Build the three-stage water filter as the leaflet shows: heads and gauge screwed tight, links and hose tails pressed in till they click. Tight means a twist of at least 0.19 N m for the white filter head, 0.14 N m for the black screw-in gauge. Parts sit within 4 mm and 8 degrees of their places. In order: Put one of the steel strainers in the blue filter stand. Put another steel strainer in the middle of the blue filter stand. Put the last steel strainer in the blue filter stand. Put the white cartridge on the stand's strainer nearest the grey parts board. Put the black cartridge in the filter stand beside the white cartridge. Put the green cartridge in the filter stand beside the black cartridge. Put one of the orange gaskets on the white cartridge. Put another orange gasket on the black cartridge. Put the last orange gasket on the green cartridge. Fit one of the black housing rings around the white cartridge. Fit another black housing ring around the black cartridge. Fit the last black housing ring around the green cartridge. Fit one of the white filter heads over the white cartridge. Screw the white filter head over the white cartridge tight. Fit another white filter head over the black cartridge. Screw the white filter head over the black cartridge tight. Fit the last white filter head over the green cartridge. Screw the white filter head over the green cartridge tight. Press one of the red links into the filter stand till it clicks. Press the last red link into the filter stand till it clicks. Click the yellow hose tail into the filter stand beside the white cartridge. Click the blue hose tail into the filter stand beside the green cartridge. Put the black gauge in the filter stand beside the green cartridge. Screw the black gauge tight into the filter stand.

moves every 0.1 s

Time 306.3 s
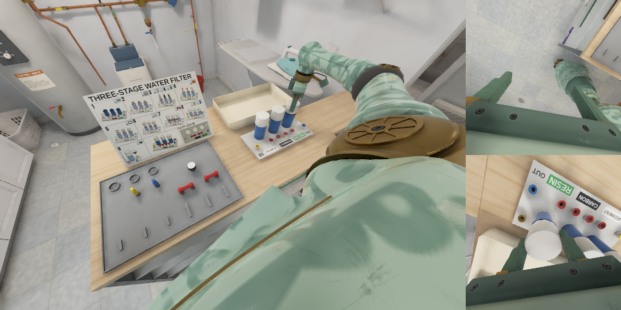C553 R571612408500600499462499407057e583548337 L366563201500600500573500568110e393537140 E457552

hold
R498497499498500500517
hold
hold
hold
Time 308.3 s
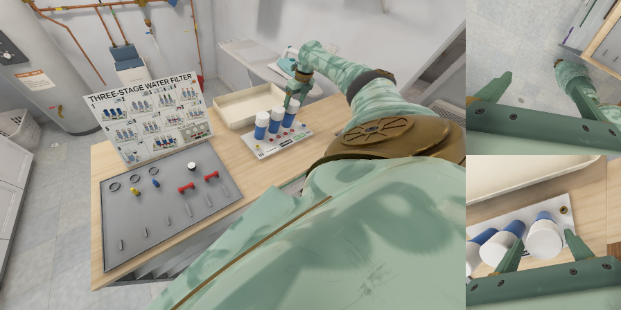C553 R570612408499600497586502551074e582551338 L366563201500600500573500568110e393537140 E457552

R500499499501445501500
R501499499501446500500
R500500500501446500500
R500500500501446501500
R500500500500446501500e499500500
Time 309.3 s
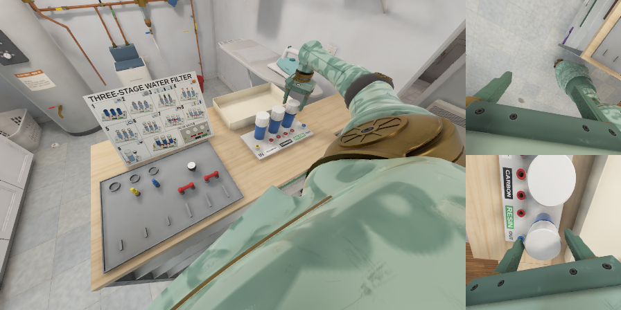C553 R570612408499600498424501565074e582553338 L366563201500600500573500568110e393537140 E457552

R500500499501446500500
R500500499501446500500
R500500500500446501500
R500500500500449501500
R500500500500468501500
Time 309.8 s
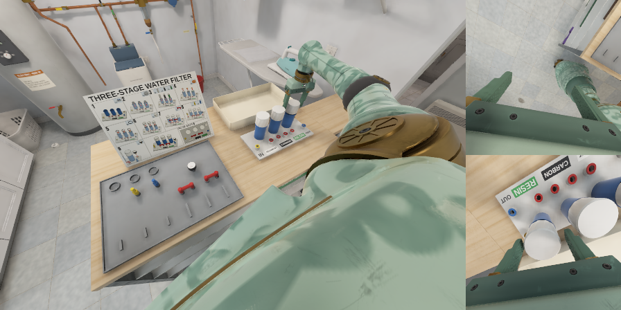C553 R570612408500600498407499464074e581555337 L366563201500600500573500568110e393537140 E457552

R501499500500488500500
hold
R500500500501500500460
R500500500501500500460
R501499499500500500460
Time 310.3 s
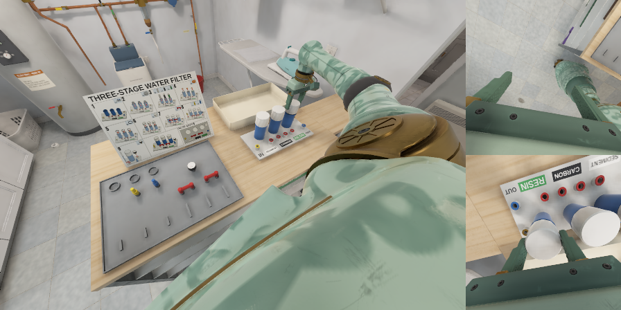C553 R570612408500600498411499454057e582555337 L366563201500600500573500568110e393537140 E457552

R499499499500500500490
R499499499500504500490
R499499499499523500490
R499499499499543500500
R499499499499553499500
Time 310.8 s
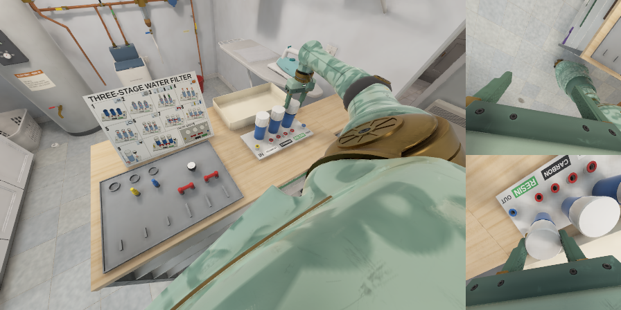C553 R570612408500600498401499483057e582554337 L366563201500600500573500568110e393537140 E457552

R499499499499555499500
R499499499499555499500
R499499499499554499500
R499499499499554498500
R499499499499555498500e500495502
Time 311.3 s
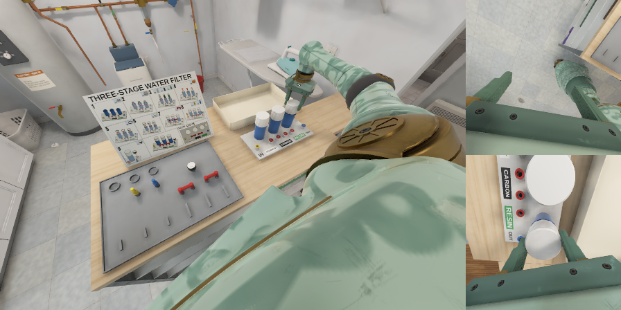C553 R570612408499600499432500574057e582553337 L366563201500600500573500568110e393537140 E457552

R499499499498555498500
R499498499498555499500
R499498499497554499500
R499498498497555499500
R499498498497555499500
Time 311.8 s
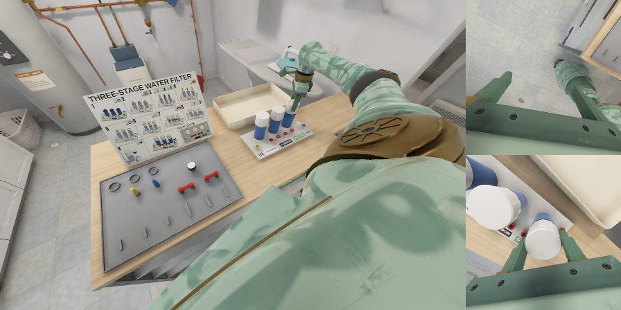C553 R570612408500600500526500597057e583551337 L366563201500600500573500568110e393537140 E457552

R499498498497554500500
R499498499497554501500
R498498499498555501500
R498498499498555502500
R498498499499555502500
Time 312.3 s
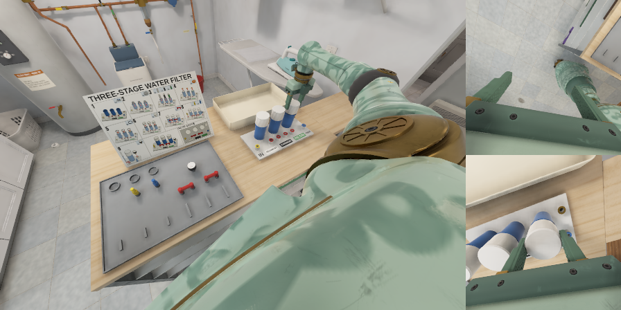C553 R571612408502600499595499530057e583551337 L366563201500600500573500568110e393537140 E457552

R498498499499555501500
R498498499499555501500
R498497499500554501500
R498497499500554501500
R498497499500555500500
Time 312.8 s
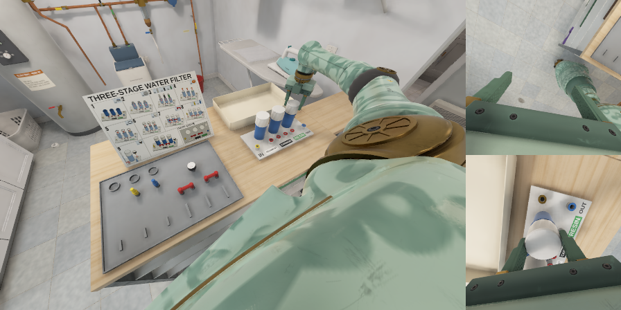C553 R571612408500600498577498437057e582550337 L366563200500600500573500568110e393537139 E457552

R498497499500555500500
R498497499500554500500
R498497499499554499500
R498497499499555499500
R498497499499551499500
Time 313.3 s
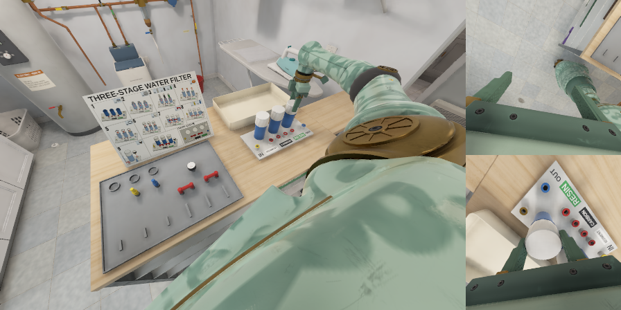C553 R570612408500600499488499401057e583549338 L366563201500600500573500568110e393537140 E457552

R498497499499533500500
hold
hold
hold
R498497499499500501517
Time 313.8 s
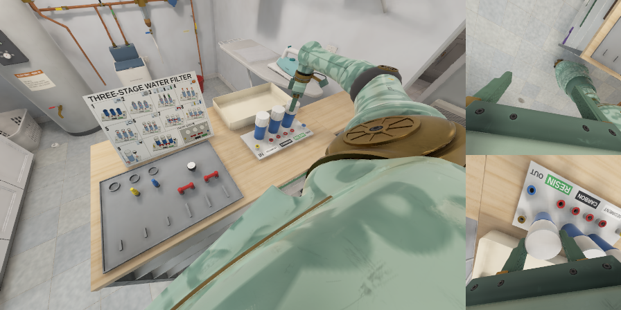C553 R571613408500600499460499408057e583549337 L366563201500600500573500568110e393537140 E457552

hold
hold
hold
R501500500500488500500
R501499500500467500500
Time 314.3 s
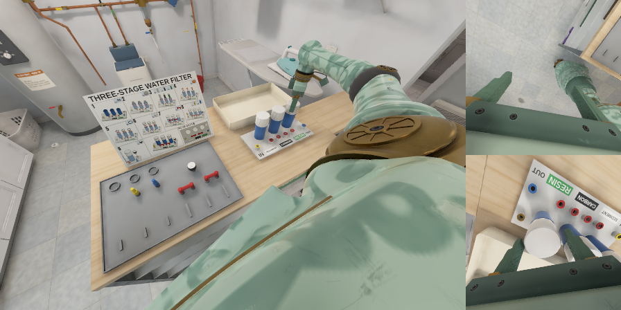C553 R570612408500600498466498406074e583549338 L366563201500600500573500568110e393537140 E457552

R500499499500451500500
R500500499501446501500
R500500500501446501500e501498500
R501499500500446501500
R500499500500446501500
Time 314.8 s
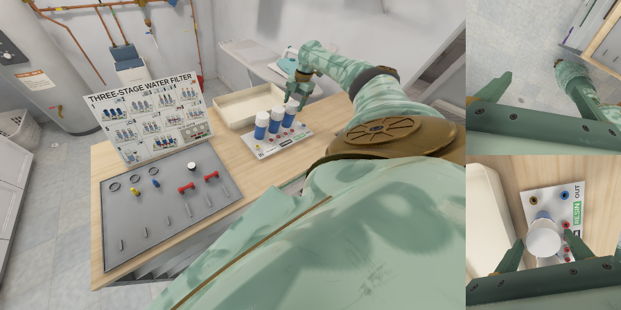C553 R570612408500600498564498423074e582549338 L366563201500600500573500568110e393537140 E457552

R500500499500446501500
R500500500501446501500
R500500500501446501500
R501500499501446501500
R501499500500446500500
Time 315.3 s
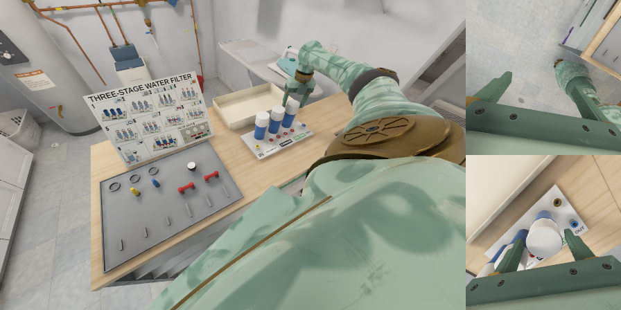C553 R570612408499600498599501512074e583550338 L366563201500600500573500568110e393537140 E457552

R501499500500446500500
R499499500501446501500
R500500499501445501500
R500500500501445501500
R500500500500446501500
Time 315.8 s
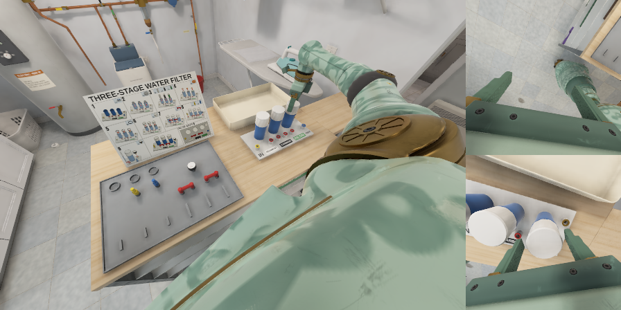C553 R570612408499600498544502590074e582552338 L366563201500600500573500568110e393537140 E457552

R500500500500447500500
R500499500501446500500
R501499499501446501500
R501499499501446501500
R500500500501446501500e501498500
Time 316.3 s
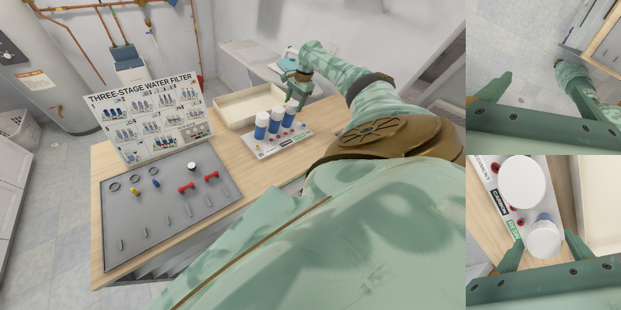C553 R570612408500600498449501586074e582553337 L366563201500600500573500568110e393537140 E457552

R500500500500446501500
R501499500500446501500
R500500500501445501500
R500500500501446501500
R500500500501458500500
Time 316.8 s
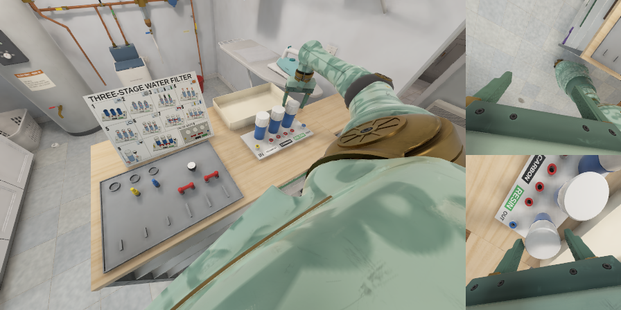C553 R570612408500600498400500506074e582553337 L366563201500600500573500568110e393537140 E457552

R500500500500479500500
R500499500500494500500
hold
R501500499500501500460
R500500499500501500460
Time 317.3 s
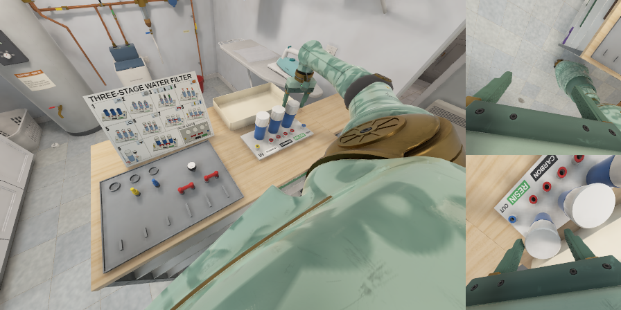C553 R570612408500600498400500495060e582554337 L366563201500600500573500568110e393537140 E457552

R500500500500500500460
R499499500500500500490
R499499500500511500490
R499499500500531500490
R499499500500545500500
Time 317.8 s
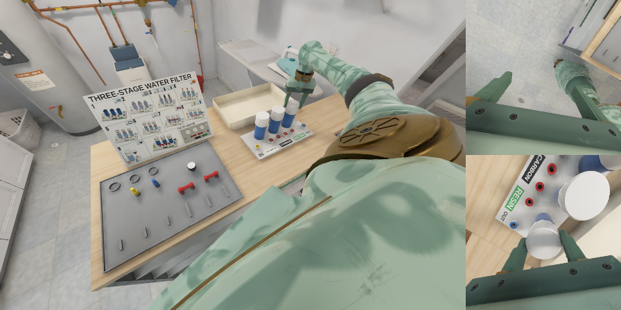C553 R570612408500600498401500515057e582553337 L366563201500600500573500568110e393537140 E457552

R499499500500550499500
R500499500499551499500
R500499500499551499500
R500499500499551498500
R500499500498551498500
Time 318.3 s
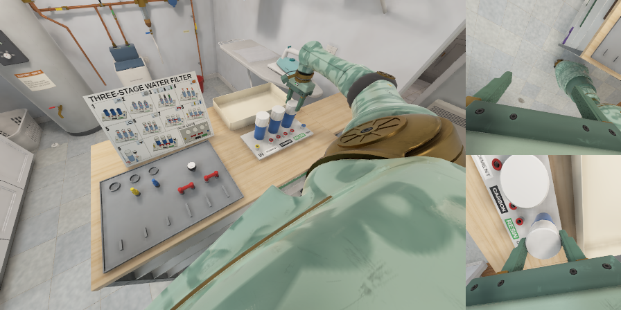C553 R570612408499600499461500592057e583552337 L366563201500600500573500568110e393537140 E457552

R500499499498551499500
R500499499498551499500
R500499499497551499500
R500499499497551500500
R500499498498551500500
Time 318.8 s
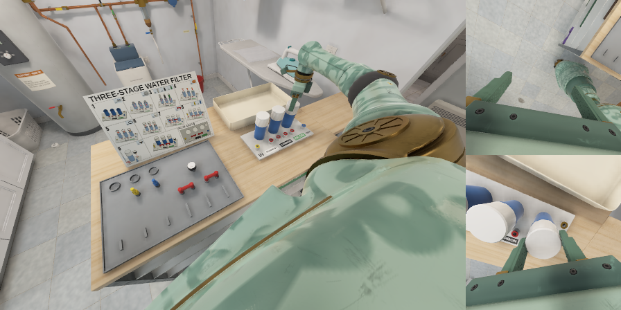C553 R570612408500600500551500586057e583552337 L366563201500600500573500568110e393537140 E457552

R499498498498551500500
R499498498498551500500
R499498498498550501500
R499498498499550501500
R499498498499551501500
